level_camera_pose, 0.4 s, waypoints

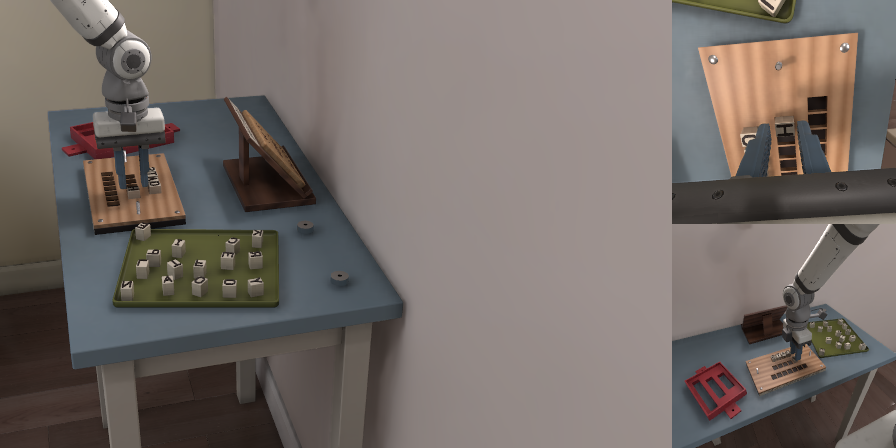R -317 683 1328, 0 100 0, -95 0 -31, 26. Base. Camera 1596, 2 49 87, 100 -5 0
R421671582500600500405500469026 B500500500

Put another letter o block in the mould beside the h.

R440666555500600500402500480026
